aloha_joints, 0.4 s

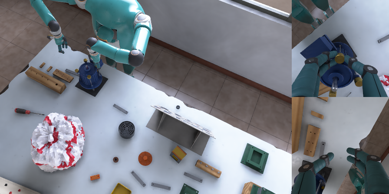R joints 76 89 -70 137 -91 78 43, 318 -273 148, -1 0 -100, -91 -41 1, 32, tips 0 -25 145, 12 24 146, -12 24 146. L joints 106 49 -81 122 -82 80 147, 345 50 198, 0 -1 -100, 61 79 -1, 14, tips 0 16 145, 12 -15 146, -12 -15 147. Torso joints 469. Base. Camera 1022 740 1529, -42 -19 -89, -48 88 4
[1.845, 0.852, -1.420, 2.125, -1.435, 1.392, 2.557, 0.11, 0.000, 0.016, 0.145, 0.012, -0.015, 0.146, -0.012, -0.015, 0.147, 1.333, 1.548, -1.219, 2.392, -1.588, 1.361, 0.749, 0.25, 0.000, -0.025, 0.145, 0.012, 0.024, 0.146, -0.012, 0.024, 0.146, 0.469, 0.000, 0.000, 0.000]

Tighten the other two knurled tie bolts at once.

[1.839, 0.849, -1.413, 2.122, -1.434, 1.398, 2.455, 0.00, 0.000, -0.019, 0.121, 0.012, 0.014, 0.131, -0.012, 0.015, 0.130, 1.333, 1.548, -1.219, 2.392, -1.588, 1.360, 0.749, 0.25, 0.000, -0.025, 0.145, 0.012, 0.024, 0.146, -0.012, 0.024, 0.146, 0.469, 0.000, 0.000, 0.000]
